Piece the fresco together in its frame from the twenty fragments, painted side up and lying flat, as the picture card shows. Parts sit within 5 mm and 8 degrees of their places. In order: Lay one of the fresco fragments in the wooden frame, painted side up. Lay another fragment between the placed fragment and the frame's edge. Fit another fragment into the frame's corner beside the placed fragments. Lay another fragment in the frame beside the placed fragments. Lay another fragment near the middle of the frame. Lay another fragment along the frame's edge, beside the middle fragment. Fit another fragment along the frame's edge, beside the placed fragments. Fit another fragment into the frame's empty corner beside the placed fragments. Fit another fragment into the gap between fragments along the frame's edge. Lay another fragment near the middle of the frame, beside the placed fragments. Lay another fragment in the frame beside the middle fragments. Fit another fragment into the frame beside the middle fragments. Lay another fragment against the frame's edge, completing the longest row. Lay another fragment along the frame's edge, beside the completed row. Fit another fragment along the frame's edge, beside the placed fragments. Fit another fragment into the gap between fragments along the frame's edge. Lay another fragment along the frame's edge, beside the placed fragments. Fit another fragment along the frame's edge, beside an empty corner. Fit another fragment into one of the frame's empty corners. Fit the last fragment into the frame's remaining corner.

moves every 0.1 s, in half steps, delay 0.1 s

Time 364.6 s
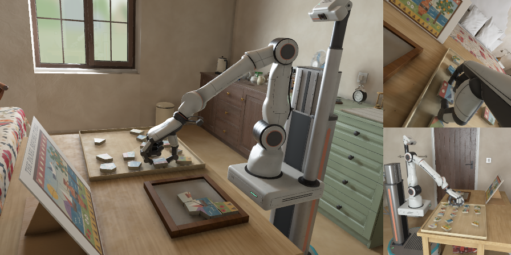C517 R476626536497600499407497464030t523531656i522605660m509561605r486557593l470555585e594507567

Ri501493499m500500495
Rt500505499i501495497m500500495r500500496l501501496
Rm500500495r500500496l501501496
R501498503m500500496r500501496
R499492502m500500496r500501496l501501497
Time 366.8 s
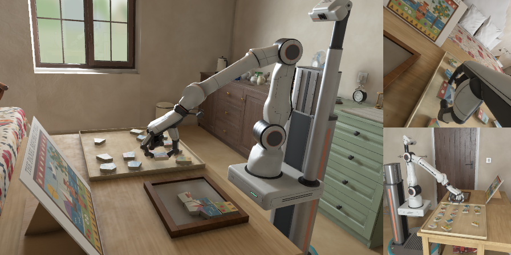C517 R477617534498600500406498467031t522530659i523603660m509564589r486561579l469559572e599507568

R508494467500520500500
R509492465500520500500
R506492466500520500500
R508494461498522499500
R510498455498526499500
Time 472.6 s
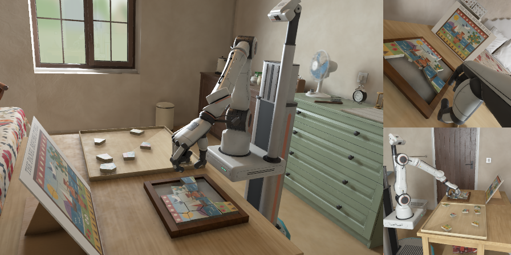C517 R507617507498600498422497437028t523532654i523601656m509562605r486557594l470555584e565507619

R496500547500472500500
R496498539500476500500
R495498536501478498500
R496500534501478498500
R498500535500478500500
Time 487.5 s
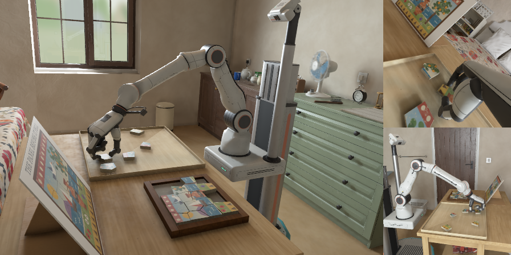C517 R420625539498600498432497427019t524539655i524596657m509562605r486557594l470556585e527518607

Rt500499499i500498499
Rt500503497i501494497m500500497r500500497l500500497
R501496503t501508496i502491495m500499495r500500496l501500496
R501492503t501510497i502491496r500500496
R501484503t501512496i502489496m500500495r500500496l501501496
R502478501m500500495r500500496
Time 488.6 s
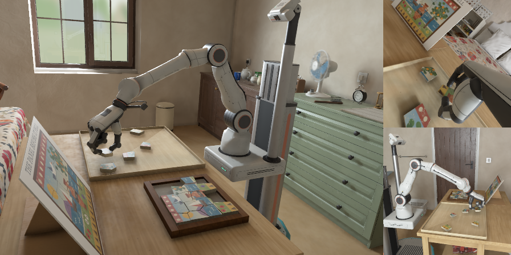C517 R420618539498600498432497427018t524538655i525593657m509562593r487558583l470558576e529517608

hold
hold
R502498501m500502499r500502498l500501499
hold
hold
Rr499502499
R502498501
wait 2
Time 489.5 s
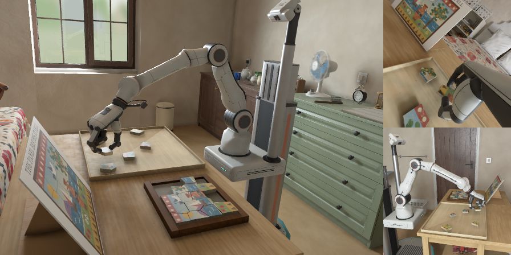C517 R420618538498600498432497427020t524538655i525593657m509564589r485561579l469560572e529517608

hold
R509492497499498502500
R523486488499492502500
R549480471500482500500
R576480457501474498500
R593486445501466498500
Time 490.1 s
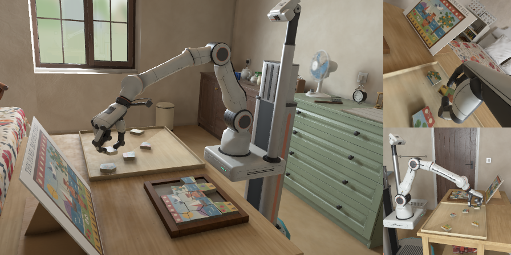C517 R428615534498600497440497420020t524538655i525593657m509564589r485561579l469560572e532516608

R601494439501462498500
R604498436501462498500
R605498439501462498500
R606498437499460496500
R605500439499460496500
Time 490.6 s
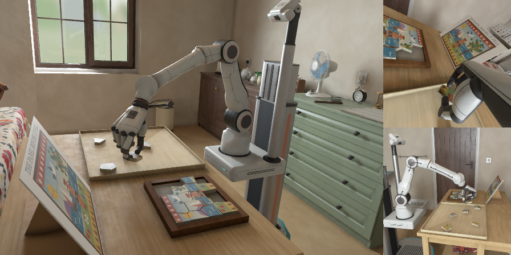C517 R458614515499600498474498403020t524538655i525593657m509564589r485561579l469560572e542512606

R605498439499460496500
R605498439499462496500
R606498437499462496500
R603498438499462496500
R603498438497460497500
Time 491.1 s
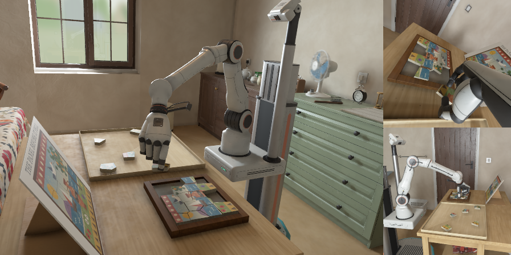C517 R485614500500600499507499400020t524538655i525593657m509564589r485561579l469560572e545512603

R603498438497460497500
R606500437497462495500
R604502436499462496500
R598504441499464496500
R590508446497466497500
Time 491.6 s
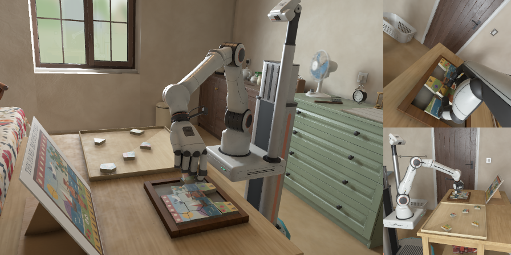C517 R516614481502600500546499411020t524538655i525593657m509564589r485561579l469560572e546515592

R572510458497472497500
R554508469497480497500
R531506482497490497500
R514502494499496497500
R504498499
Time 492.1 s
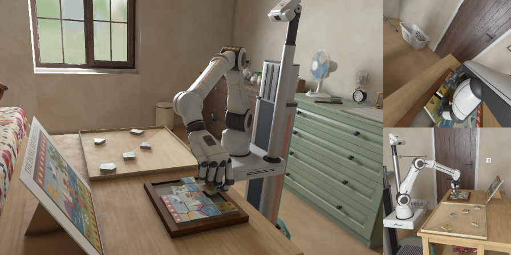C517 R528617474503600499559497420020t524538655i525593657m509564589r485561579l469560572e547518586

R502498501
hold
hold
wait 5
R499496504
hold
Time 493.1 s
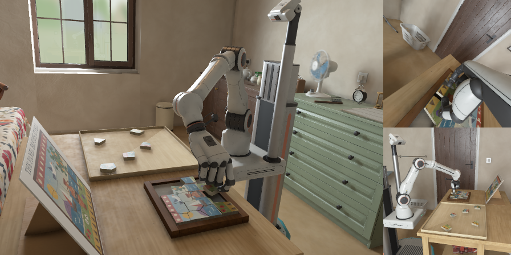C517 R529617473504600499560497420020t524538655i525593657m509564589r485561579l469560572e547518585

Rt502511497
hold
hold
R501500503
R501502503
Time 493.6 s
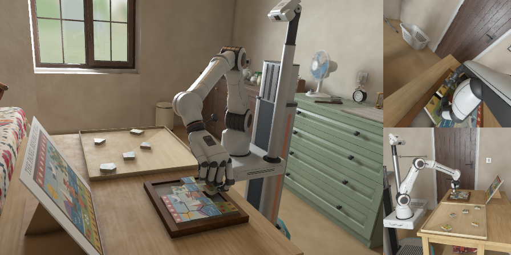C517 R528617473504600499560497420020t525538655i525593657m509564589r485561579l469560572e547518585

R503506505
R503508505
R501508503
R499508502
R497506501
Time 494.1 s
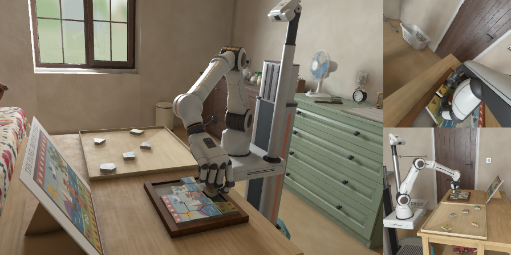C517 R529619474504600499560497420020t525538655i525593657m509564589r485561579l469560572e547518585

R495506503
R496506501
R499506502501500503500
R502504501506500506500
R502502501508500507500
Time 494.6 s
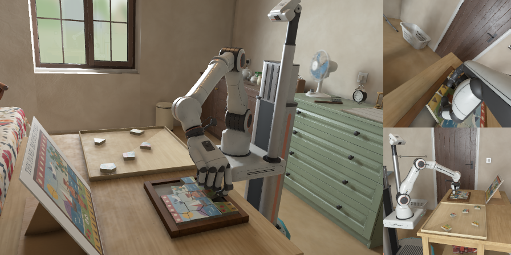C517 R528622474503600499560498420019t525538655i525593657m509564589r485561579l469560572e546519584

R502500501508500507500
R502500501508500507500
R502500501
R501500503501500503500
hold
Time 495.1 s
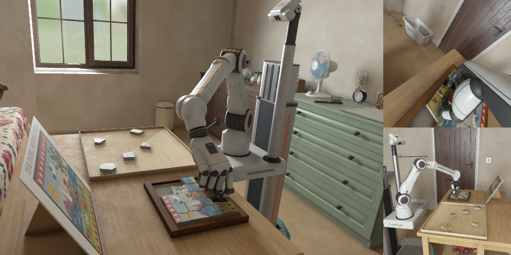C517 R528622474497600507559507420019t525538655i525593657m509564589r485561579l469560572e547520582

hold
R501498503t500506498i500495498
Rt501500500i500499500
R501496503t500499500i500501500
R499494502t500498500i500502500
R499488502t500497500i500503500
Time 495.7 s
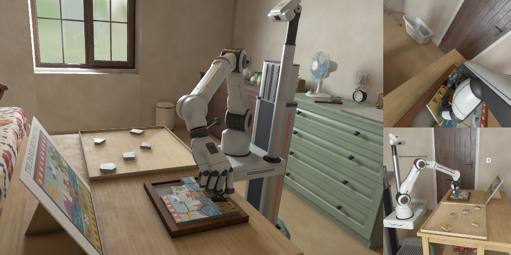C517 R528622474497600507560507420020t525537655i525593657m509564589r485561579l469560572e547520582

R499484502t499493501i499508500m500498506r500499502l500500503
R493478508500502500500t499495500m500499508r500497509l501497507
R484476518500504500500t499497499m500500508r500498506l500498505
R460482540500508500500t499500499m500500508r501496506l501497507
R435492561498510499500m500499507r501497505l501499505
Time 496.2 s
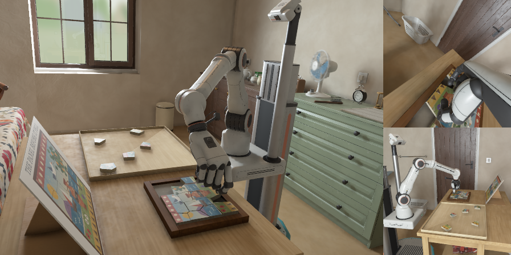C517 R523617478497600507557507418030t524532655i524602657m509563599r486558587l469557579e547518586

R418496575498512499500m499499506l501498504
R410498581498514499500r500500503l501500502
R409500585499516502500r499501502l501500502
R409500585499516502500m500500501
R411500583500514500500r500501502l500500501
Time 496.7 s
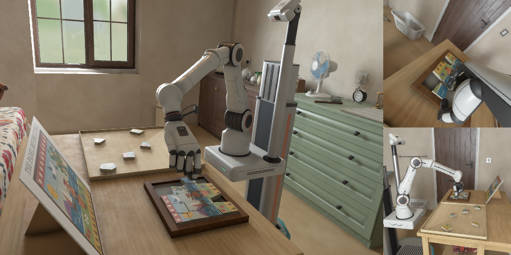C517 R501617497498600504546505412029t523532655i524602657m508562605r486556592l470556584e545514596

R409498585500514500500
R406500586499514502500r500501501
R409498583499514502500
R409498583500514500500
R409498585502514501500
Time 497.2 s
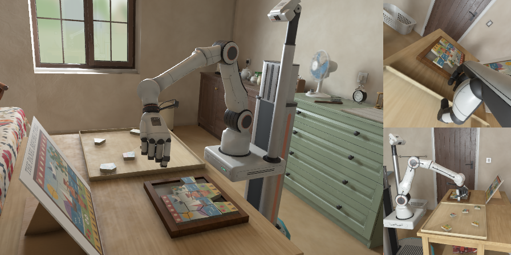C517 R476617519499600501534502406029t523532655i524602657m508562605r486557594l470556585e540513604

R409500585502516501500
R407500582500516500500
R407500584499514502500
R409500583499514502500
R409498585500516500500
